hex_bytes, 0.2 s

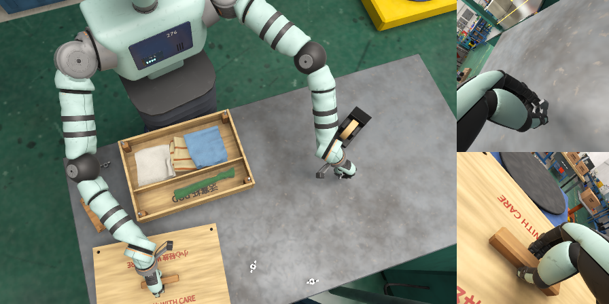R -208 1187 -54, 0 100 0, 19 0 -98, 16, tips 13 26 104, 18 54 105, 4 55 105. L 414 1197 307, 0 100 0, -97 0 25, 10, tips 13 -29 105, 17 -52 106, 3 -50 105. Base. Camera 2091, 1 95 31, 100 -1 0

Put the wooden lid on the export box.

8038007D1800800800FC38008008008008008008008008008028027D1800800800FFF800800800800800800800800800800800800
